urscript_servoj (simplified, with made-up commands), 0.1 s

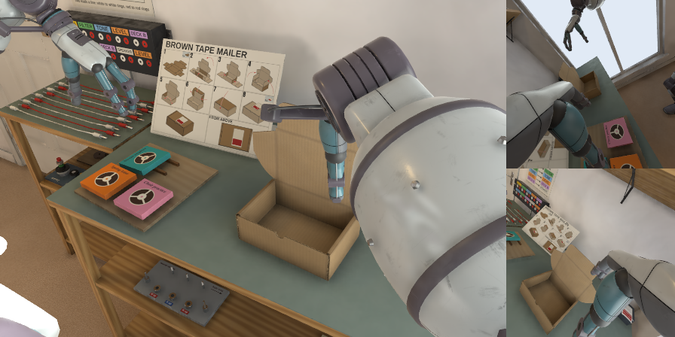R joints 40 76 -28 132 56 -55 33, 578 -294 324, 20 8 -98, 91 35 22, 119, tips 21 -14 152, 30 126 155, 6 131 155. L joints 53 61 -33 111 97 -80 -42, 573 277 285, 1 0 -100, -17 98 0, 119, tips 22 14 152, 30 -125 155, 5 -131 155. Torso joints 545. Base. Camera 56 -500 710, 66 47 -59, 54 -84 -6
right: servoj([0.6907, 1.3233, -0.4807, 2.2982, 0.9845, -0.9553, 0.5738])
right: rq_move(0)
right: set_thumb([0.021, -0.014, 0.152])
right: set_index([0.030, 0.126, 0.155])
right: set_middle([0.006, 0.131, 0.155])
left: servoj([0.9182, 1.0574, -0.5804, 1.9417, 1.6971, -1.3909, -0.7331])
left: rq_move(0)
left: set_thumb([0.022, 0.014, 0.152])
left: set_index([0.030, -0.125, 0.155])
left: set_middle([0.005, -0.131, 0.155])
set_torso([0.545])
set_base([0.000, 0.000, 0.0000])

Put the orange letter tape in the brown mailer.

right: servoj([0.6934, 1.3225, -0.4803, 2.2984, 0.9858, -0.9581, 0.5732])
right: set_thumb([0.021, -0.011, 0.153])
right: set_index([0.030, 0.128, 0.154])
right: set_middle([0.006, 0.130, 0.155])
left: servoj([0.9055, 1.0579, -0.5830, 1.9263, 1.7005, -1.3900, -0.7709])
left: set_index([0.030, -0.130, 0.153])
left: set_middle([0.006, -0.131, 0.155])
